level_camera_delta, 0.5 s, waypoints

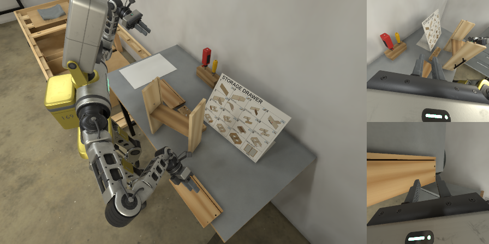R 42 900 302, 59 68 -43, 55 -73 -40, 40. L -198 590 1044, 77 46 -44, -50 0 -87, 20. Base. Camera 1001, 0 80 60, 100 0 0

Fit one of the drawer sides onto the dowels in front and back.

R444532490481469449500 L500500500 B500500500
